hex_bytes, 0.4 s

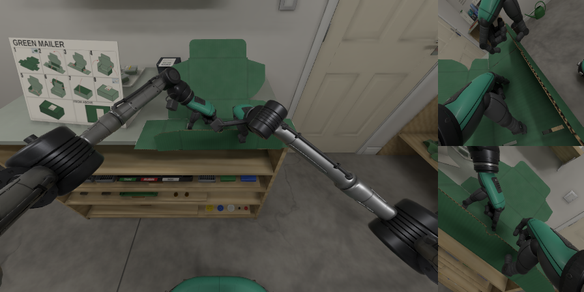R 62 368 422, -4 96 27, -15 -28 95, 30, tips 15 16 107, 16 78 107, 6 44 74, -10 40 66, -21 39 60. L -50 418 482, 0 100 1, -100 0 -8, 74, tips 16 14 122, 17 -106 124, 6 -44 74, -10 -41 66, -22 -39 60. Base. Head 0 39. Camera 1290, 0 73 69, 100 0 0

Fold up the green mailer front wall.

8227425B678D809800AE58107F38048008008008008008008008008008008008007FE7FD7F38008008006188008008007F880D808800800800800800800800800800800800800800800
